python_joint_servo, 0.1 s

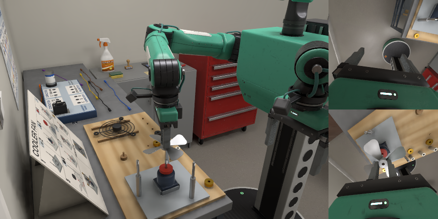R joints 101 4 -96 75 -78 88 -93, 611 86 188, -1 0 -100, -29 -96 0, 25. L joints 112 73 -91 123 107 -103 52, 436 357 264, 0 0 -100, 0 -100 0, 110. Torso joints 627. Base. Camera 903 650 605, -41 -80 -44, -89 45 1
right.servo_j([1.757, 0.072, -1.676, 1.308, -1.357, 1.529, -1.623])
right.gripper.move(0.025)
left.servo_j([1.957, 1.275, -1.597, 2.155, 1.859, -1.792, 0.910])
left.gripper.move(0.110)
torso.move(0.627)
base.move(0.000, 0.000, 0.000)

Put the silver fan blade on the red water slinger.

right.servo_j([1.731, 0.068, -1.692, 1.314, -1.376, 1.495, -1.554])
right.gripper.move(0.000)
left.servo_j([1.958, 1.274, -1.596, 2.155, 1.859, -1.791, 0.911])
